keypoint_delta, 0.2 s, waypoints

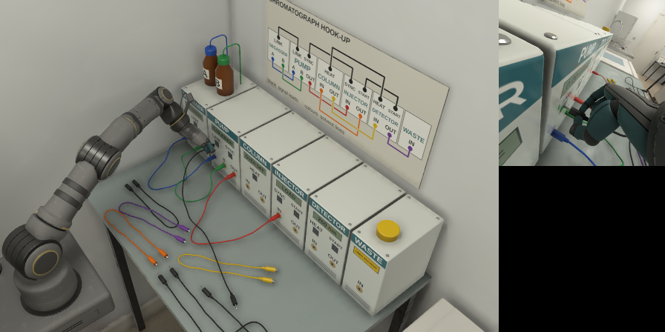R -137 1046 1190, 33 91 25, 61 0 -79, 3, tips 15 27 91, 15 47 92, 6 38 52. Base. Camera 1163, -1 68 73, 100 1 0

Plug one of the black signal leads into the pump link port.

R500500501504500497499500504t501507497i501494497m500500500 B501500500
